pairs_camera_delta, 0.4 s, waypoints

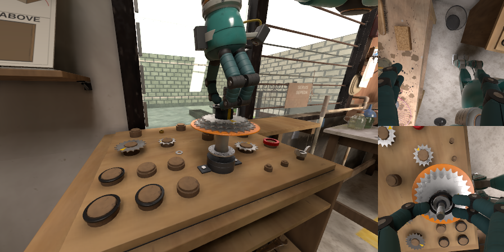R 68 -37 255, 11 94 34, 23 30 -92, 33, tips 0 -26 130, 12 25 130, -12 24 130. L -419 -147 -147, 0 96 27, 87 -14 48, 126, tips 0 75 145, 12 -74 147, -12 -74 147. Base. Head -30 16. Camera 180, 0 -96 -27

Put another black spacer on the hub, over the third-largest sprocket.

R: position x=+2 y=+3 z=+2 rotation rx=-0.5 ry=-0.9 rz=+3.2 grip=-15 thumb thumb_x=+0 thumb_y=+7 thumb_z=-3 index index_x=+0 index_y=-5 index_z=-2 middle middle_x=+0 middle_y=-6 middle_z=-2 | L: position x=+0 y=+0 z=+0 | base forward=+0 left=+0 turn_left=+0.0
